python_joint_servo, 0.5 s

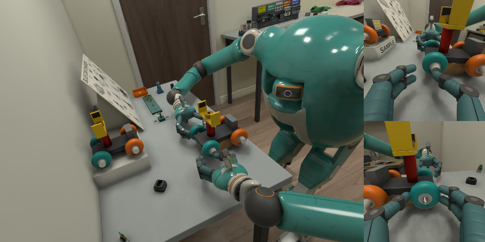R joints 51 63 -36 106 141 -44 10, 463 -63 53, 3 99 -17, 100 -3 0, 53, tips 0 -35 145, 12 34 146, -12 35 146. L joints 56 62 -35 98 136 -54 14, 492 87 50, -2 -96 -27, -100 2 0, 30, tips 0 23 144, 12 -23 147, -12 -23 147. Torso joints 411. Base. Camera 679 492 489, -24 -80 -54, -91 38 -16
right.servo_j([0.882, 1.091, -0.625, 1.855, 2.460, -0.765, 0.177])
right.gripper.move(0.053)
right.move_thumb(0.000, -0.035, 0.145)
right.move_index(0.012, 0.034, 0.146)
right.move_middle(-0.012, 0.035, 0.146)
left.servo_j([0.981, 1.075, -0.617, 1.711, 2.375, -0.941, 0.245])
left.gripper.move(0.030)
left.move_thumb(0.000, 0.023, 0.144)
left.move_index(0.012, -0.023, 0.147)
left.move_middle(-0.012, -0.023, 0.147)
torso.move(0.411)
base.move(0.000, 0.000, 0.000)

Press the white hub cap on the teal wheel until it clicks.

right.servo_j([0.878, 1.101, -0.617, 1.849, 2.473, -0.783, 0.172])
right.gripper.move(0.060)
right.move_thumb(0.000, -0.039, 0.145)
right.move_index(0.012, 0.039, 0.146)
right.move_middle(-0.012, 0.040, 0.147)
left.servo_j([0.992, 1.193, -0.627, 1.774, 2.375, -0.930, 0.298])
left.gripper.move(0.031)
left.move_thumb(0.000, 0.025, 0.147)
base.move(0.000, -0.001, -0.002)
